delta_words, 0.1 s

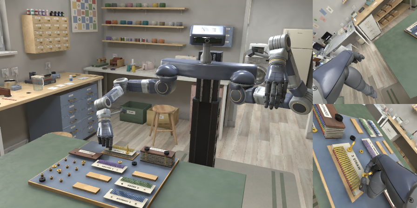R -218 617 1237, 5 100 0, 23 -1 -97, 5, tips 18 33 107, 19 60 107, 7 45 63, -10 43 56, -22 42 51. L 430 270 977, 0 100 0, 36 0 93, 96, tips 15 12 123, 21 -106 124, 4 -106 125, -13 -107 122, -28 -104 102. Base. Camera 1482, 1 29 96, 100 -3 0

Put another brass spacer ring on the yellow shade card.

R right 0 tipaway 0 open 3t500497501i499502500m500500501r500500500l500500500 L right 0 tipaway 0
